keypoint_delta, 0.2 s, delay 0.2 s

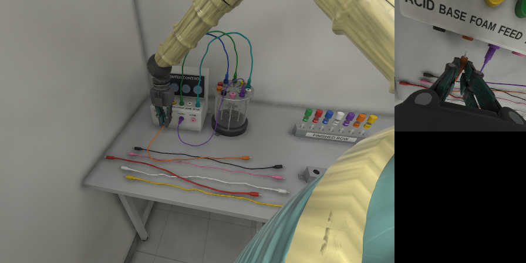R -142 502 652, -2 100 -7, 98 1 -22, 12. Base. Camera 602, -1 66 75, 100 1 0

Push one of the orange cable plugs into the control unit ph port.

R500520500512501498489501503 B500500500
